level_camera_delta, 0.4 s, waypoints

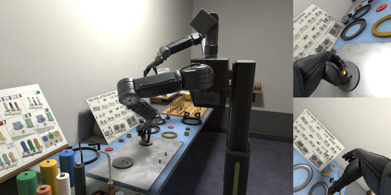R 33 187 1557, 0 100 0, -93 0 36, 81, tips 13 -10 103, 18 89 104, 3 89 105, -11 90 102, -24 88 86. L -4 520 1217, 0 100 0, 53 0 -85, 26, tips 12 -19 105, 20 -57 105, 5 -57 106, -8 -34 55, -18 -33 50. Base. Camera 555, 0 21 98, 100 0 0

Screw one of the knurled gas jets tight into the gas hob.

R500500500500500500500 L499502497500476500481t501488499i500510499m500510499r500500500l500500499 B501500500
